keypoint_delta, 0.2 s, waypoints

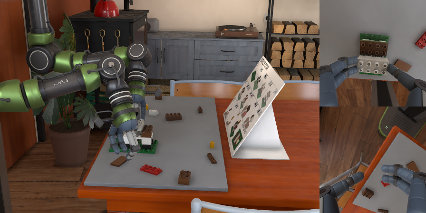R -96 492 1008, -1 100 0, -51 0 86, 34, tips 0 -26 130, 12 25 131, -12 25 130. L -77 510 1297, 0 100 2, -11 2 -99, 57, tips 0 37 138, 12 -37 139, -12 -37 139. Base. Camera 610, 0 33 95, 100 0 0

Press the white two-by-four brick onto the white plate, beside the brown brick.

R500500501503500495498500503t500500500i500500500m500500500 L502521501500499513496500485t500473490i500522494m500522494 B500500500
